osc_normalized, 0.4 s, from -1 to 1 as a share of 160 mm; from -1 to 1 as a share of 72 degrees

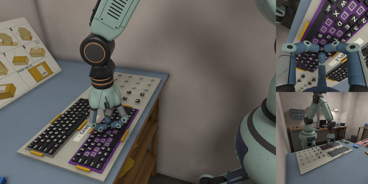R 436 110 30, 0 0 -100, 100 8 0, 13, tips 0 -15 133, 12 6 133, -13 7 133. Base. Camera 180 513 435, 31 -80 -52, -94 -35 -2

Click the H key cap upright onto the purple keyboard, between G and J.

[0.008, 0.048, -0.082, -0.004, 0.003, -0.034, 1.00, 0.000, 0.000, 0.000, 0.000, 0.000, 0.000, 0.000, 0.000, 0.000, 0.000, 0.000, 0.000]
